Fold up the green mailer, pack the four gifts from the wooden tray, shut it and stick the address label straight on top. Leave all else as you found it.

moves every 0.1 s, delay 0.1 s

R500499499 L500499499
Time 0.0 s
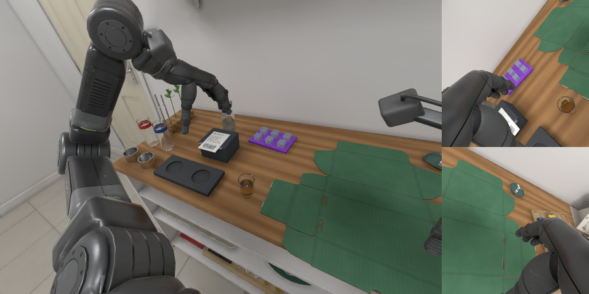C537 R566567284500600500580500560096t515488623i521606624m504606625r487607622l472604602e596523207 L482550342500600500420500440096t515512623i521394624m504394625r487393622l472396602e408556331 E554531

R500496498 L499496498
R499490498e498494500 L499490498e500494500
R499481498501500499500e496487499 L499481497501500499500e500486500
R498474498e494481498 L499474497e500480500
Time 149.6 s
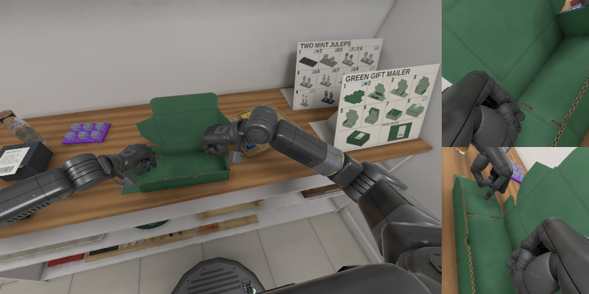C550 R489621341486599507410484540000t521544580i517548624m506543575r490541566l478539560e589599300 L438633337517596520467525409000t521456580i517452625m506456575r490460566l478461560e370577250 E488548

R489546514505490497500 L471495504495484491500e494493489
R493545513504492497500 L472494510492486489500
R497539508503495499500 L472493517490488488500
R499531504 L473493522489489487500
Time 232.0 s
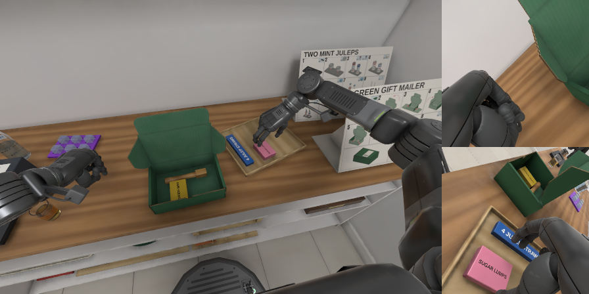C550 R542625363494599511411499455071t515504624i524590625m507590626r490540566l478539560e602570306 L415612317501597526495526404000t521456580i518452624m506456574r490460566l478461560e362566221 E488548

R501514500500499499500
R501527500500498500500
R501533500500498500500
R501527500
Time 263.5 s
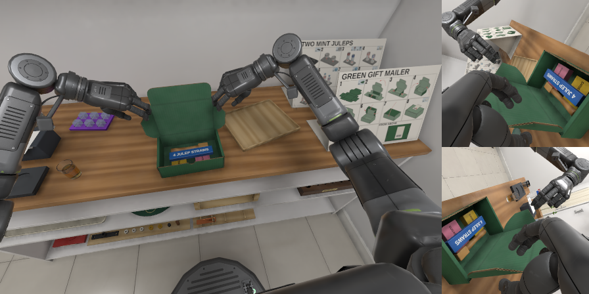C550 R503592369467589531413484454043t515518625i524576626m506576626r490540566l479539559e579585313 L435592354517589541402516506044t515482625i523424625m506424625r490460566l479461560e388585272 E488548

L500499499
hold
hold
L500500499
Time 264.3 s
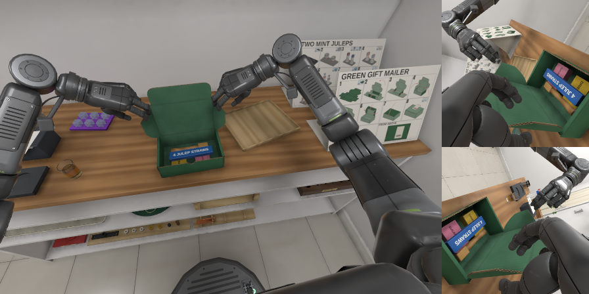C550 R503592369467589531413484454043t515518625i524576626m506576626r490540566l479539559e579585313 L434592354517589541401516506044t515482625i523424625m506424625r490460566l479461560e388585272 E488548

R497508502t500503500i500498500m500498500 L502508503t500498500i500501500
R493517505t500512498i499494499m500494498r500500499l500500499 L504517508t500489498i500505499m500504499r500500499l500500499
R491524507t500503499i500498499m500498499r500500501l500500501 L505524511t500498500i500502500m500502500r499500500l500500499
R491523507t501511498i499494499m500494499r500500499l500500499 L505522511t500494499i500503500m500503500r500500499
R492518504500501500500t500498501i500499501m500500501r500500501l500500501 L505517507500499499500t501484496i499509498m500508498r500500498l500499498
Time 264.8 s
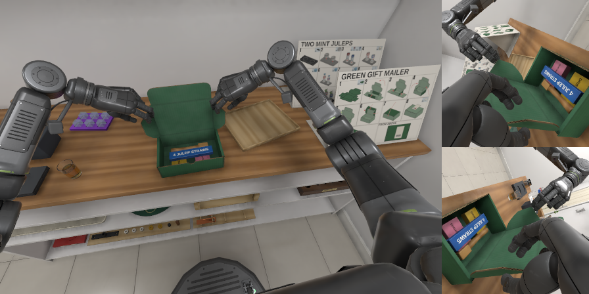C550 R501597371467589531413484454031t515525623i523571625m506572624r490540565l479539559e577587313 L436597357517589541401516506035t515476624i523427625m506427624r490460566l479461559e390587273 E488548

R493511501501502501500t500501501i500497501m500497501 L506510504501498499500t500498500i500504500m500503500r500500501l500500501
R494505499501504502500t499500501i501496500m500496500 L506504501502497499500t499501502i501503501m500503501r500500501
R494501497501504502500t500503500i500494500m500495500 L507500499502496499500t499508502i501501501m500502501
R495499496501504502500t500504500i500495500m500495500 L506499499502496498500i500504500m500504501
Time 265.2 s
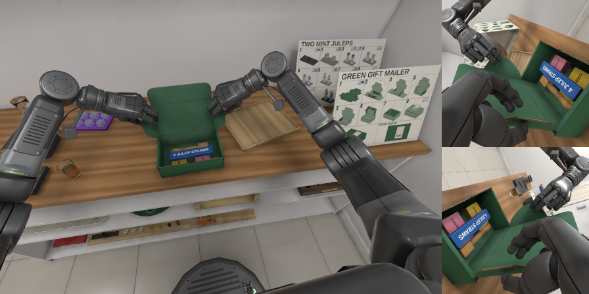C550 R498603372467589532412483456026t515526624i524568626m506568625r490540566l479539560e575590312 L438603360517589542402517504025t515472624i523432625m506431625r490460566l478461560e392589273 E488548

R495499496501504502500t500499500i500495500m500496500 L506499499502496498500t500503500i500505500m500504500
R494499496501504503500i500494500m500495500 L506499499502496498500i500504500m500504500
R494499496501504503500i500494500m500495500 L507499498502496498500i500505500m500505500
R494499496501504502500i500494500m500495500 L507499498502496498500i500505500m500504500
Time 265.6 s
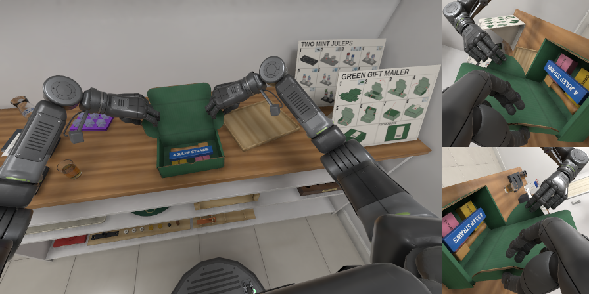C550 R495603372466587535410481461020t515526624i524561626m506562625r490540566l479539560e576592311 L440603360517587545402520499025t515476624i524437625m506436625r490460566l478461560e392592271 E488548

R495499496501504502500i500494500m500495500 L507499499502496498500i500505500m500505500
R494499496501504502500i500494500m500495500 L507500499502496498500i500505500m500505500
R495500496501504503500i500495500m500495500 L506500499502496499500i500505500m500505500
R496499497m500495500 L504499499i500505500m500505500
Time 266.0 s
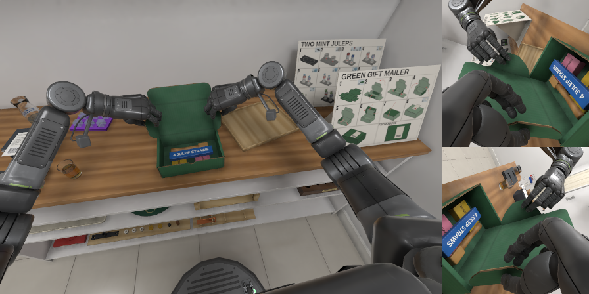C550 R493603371466586538409479466014t515525624i524553626m506556625r490540566l479539560e577594310 L442603360517586549403522494020t515477624i524443625m506442625r490460566l478461560e392594269 E488548

Rt501512498i498494498m500496498r500500499l500500499 Li500505500m500505500
Rt502526492i497488494m499491494r500500497l500500497 L501499499t501493499i499502499m500502499
Rt504538484i495483491m499487491l501500497 Lt502478494i498508496m500507495r500500498l501500498
Rt504533483i495485491m499489492r500500497l501501497 Lt504465487i496513493m499512492r500500497l501500497
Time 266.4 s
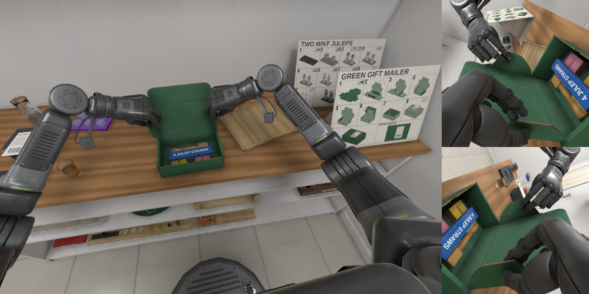C550 R492603370465585539408477468000t516533623i523546624m506549623r490540565l478539559e577595309 L443603360515585550403522492013t515476624i524449625m506448625r490460566l478461560e392595269 E488548

Rt504533483i494483491m499487492r500500497l501501497 Lt504464483i496515492m499513491r500500497
Rt504533484i494482491r500500497 Lt503471486m499511493r500500497l501500497
Rt504532484r500500497l500500498 Lt503470486i497517492m499513493r500500497
Ri494481490r500500497l500500498 Lm500514493r500500497l501499498
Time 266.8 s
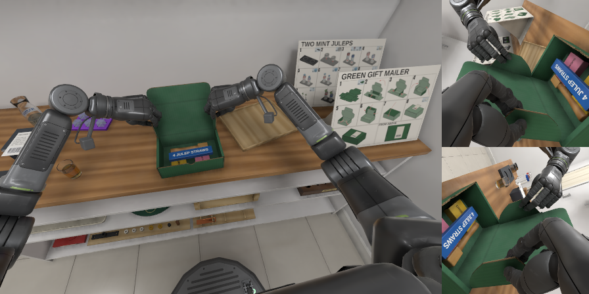C550 R492603370465585539408477467000t516535623i523547624m506548622r490540561l479540555e577595309 L443603360516585550403522492000t516464622i523452624m505452622r490460562l479461556e392595269 E488548

Li495517491r500500497l500500498
R500501496503500501500r500501498l500501498 L501501497503500500500t503469485l500500498
R502506490510501502500 L502505490510500501500r500499497l500500498
R503511483516501503500 L504510483516500503500
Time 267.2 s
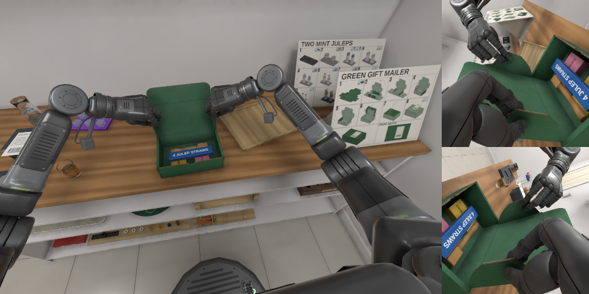C550 R492603370465584541408478467000t516535623i523546624m506548622r490541558l479541552e579597307 L443603359515584552403523492000t516465622i523453624m505453623r490460559l479461553e391596266 E488548

R504514479519500504500m498487493r499501499l500501499 L505514479519500504500
R504516479519499504500 L505516480519500504500r499499499l500499499
R504519480519500504500 L505518481519500504500
R504521482519500504500m498487492r500501499 L504520481518500504500
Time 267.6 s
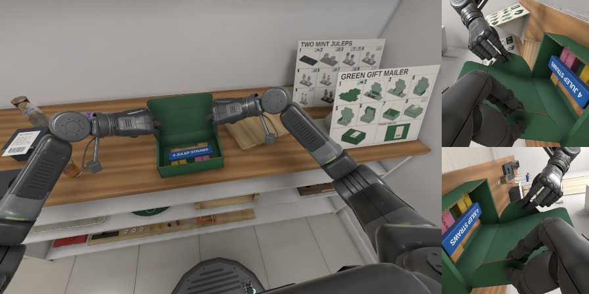C550 R493607364462572558409481463000t516535623i523546624m506547623r490541557l478542551e585603299 L445607354512572569402519497000t516465622i523453624m505453623r490459557l479460552e388603257 E488548

R504523482518500504500 L503523482518500504500r500498499l500499499
R504523485518499504500 L502524484518500504500
R504525487517499504500 L502525486517500504500
R504526489517500504500 L501526488517500504500
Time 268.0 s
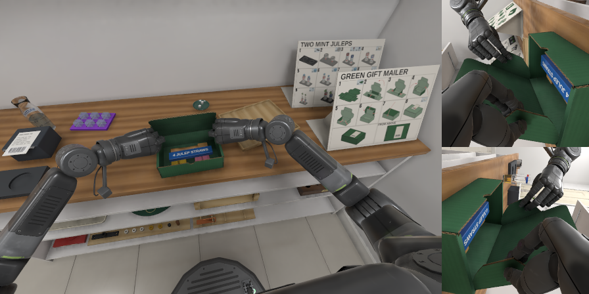C550 R495614358458553574410486459000t515535623i523546624m506547623r490542556l478542551e592610286 L446614348508553585401514501000t516465622i523453624m505453623r490457556l478459551e387610242 E488548

R503527490516500504500 L501527490516500503500
R504524492514500503500 L500525491513500503500
R503515496 L499516495507500502500
hold
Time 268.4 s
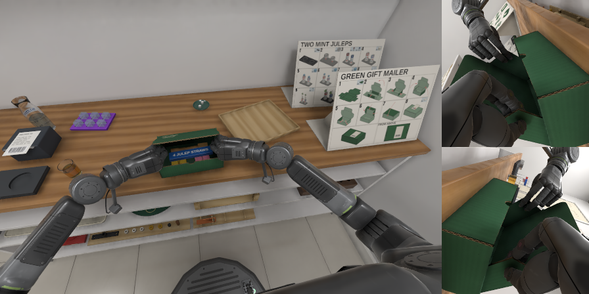C550 R496623354455531584411492456000t515535623i523546624m506547623r490542556l478542551e596615274 L446622343506532595400509504000t515465622i523453624m505452623r490457556l478459551e389614230 E488548

L499503500500500500500
hold
hold
Rt505528487i495484491m498489493r500501500 Lt505469485i494517490m499514491
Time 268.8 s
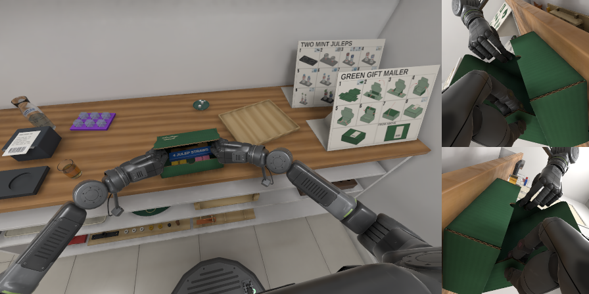C550 R496623354455530584411492456000t515535623i523546624m506547623r490542556l478542551e596615274 L446623343506530595400508504000t515465622i523453624m505452623r490457556l478459551e389615229 E488548

Rt502512496i498493497m499495497
Rt500499500i500501500m500500501r500499500
Rt500499500m500501500r500499500
R502502501t500498500i500501500m500501500
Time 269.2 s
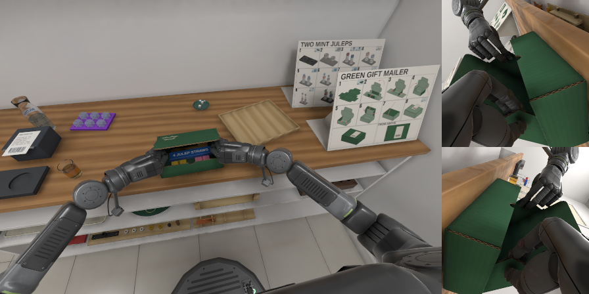C550 R496623354455531584411492456000t515534623i523548625m506549623r490542556l478542551e596615274 L446623343506530595400508504000t515465622i523453624m506452623r490457556l478459551e389615229 E488548

Rt500498500i500501500m500501499
Rt500496500i500504500m500504499
Rt500491501i501517500m501515500r500498503l500500503
Rt500486501i500522499m501524500r500499506l501498505
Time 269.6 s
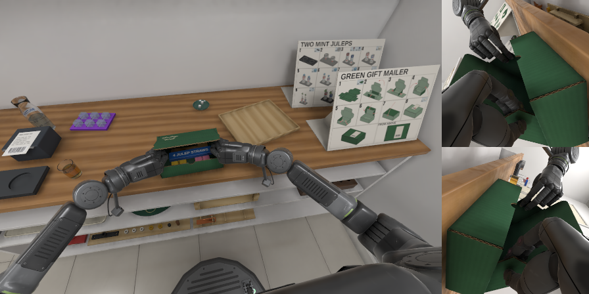C550 R496624354455531584411492456005t515531623i523551625m507552623r490542556l478542551e596615274 L446623343506530595400508504000t515465622i523453624m506452623r490457556l478459551e389615229 E488548

Ri500519500m500518502r500499505l500499503
Rt500495500i500509500m499508501l500498504
Rt500501500m499500501r500500502l501498503
Rr500500502l501499503
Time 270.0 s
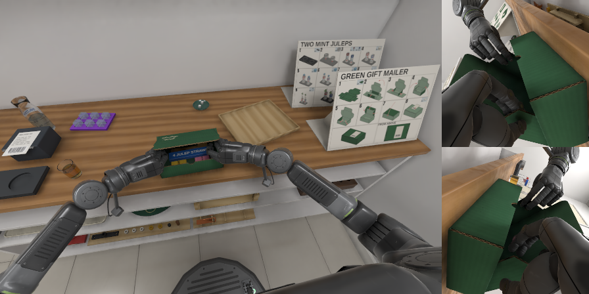C550 R496624354456531584411492456040t515518624i524573625m507574625r490540562l478540556e596615274 L446623343506530595400508504000t515465622i523453624m506452623r490457556l478459551e389615229 E488548

Rt500502501r500500502
Rr500500502l500500501 Lt506469485i494518489
Rr500500502l500500501
hold
hold
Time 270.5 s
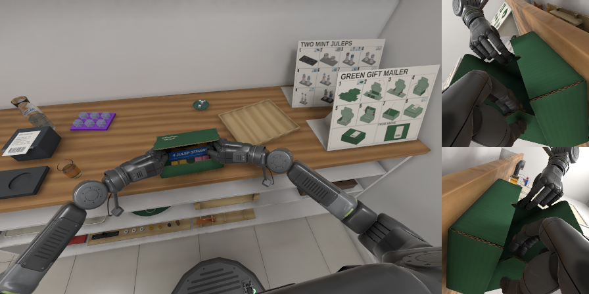C550 R496624354455531584411492456037t515521625i524573625m507573625r490540566l479539560e596615274 L446623343506530595400508504000t515465622i523453624m506452623r490457556l478459551e389615229 E488548

hold
hold
R499500500
hold
hold
R499499500
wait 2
R507494489
R514489478
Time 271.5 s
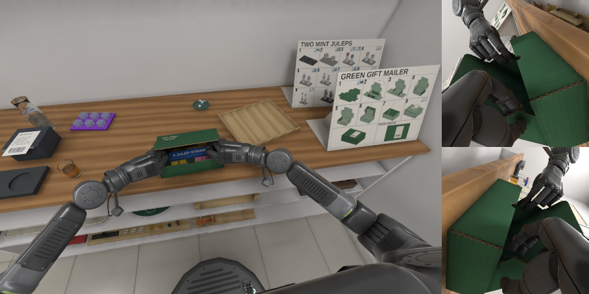C550 R496624354455531584411492456037t515521625i524573625m507573625r490540566l479539560e596615274 L446623343506530595400508504000t515465622i523453624m506452623r490457556l478459551e389615229 E488548

R522486475498500500500
R527484482495500499500
R536482495489501498500
R540482505485501497500
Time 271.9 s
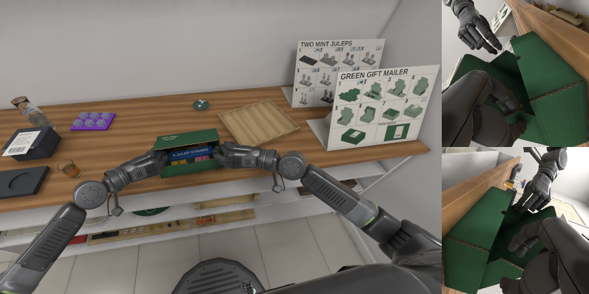C550 R505618345456535582411491456037t515521625i524573625m507573625r490540566l479539560e608607269 L446623343506530595400508504000t515465622i523453624m506453623r490457556l478459551e389615229 E488548

R534484511482503497500
R524485511481504498500
R512488511480506498500
R506489510480507498500
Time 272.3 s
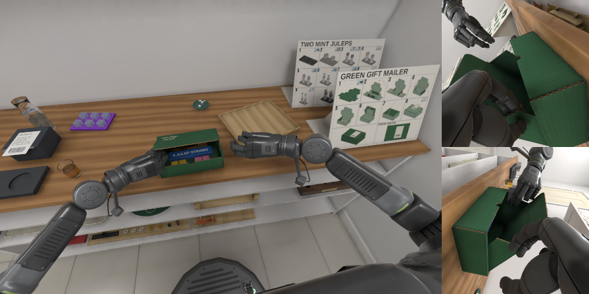C550 R517613348460553574409485462037t515521625i524573625m507573625r490540566l479539560e614598272 L446623343506530595400508504000t515465622i523453624m506453623r490457556l478459551e389615229 E488548

R503490510480507498500
R503490510481507498500
R503490510481507499500
R503489510480508499500
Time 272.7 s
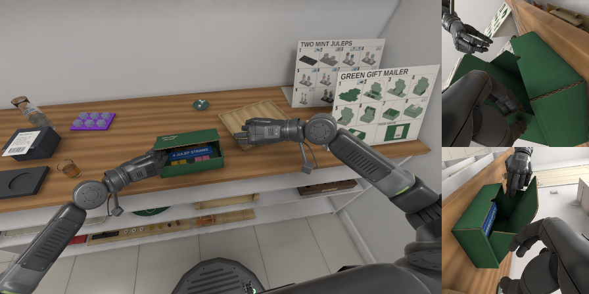C550 R520610351467572561406478475037t515521625i524573625m506573625r490540566l479539560e612595279 L446623343506530595400508504000t515465622i523453624m506453623r490457556l478459551e389615229 E488548

R502490510480507498500
R501490512480507498500
R499491516481506498500
R495492520481504497500 Lt507469485i495519489m498514491
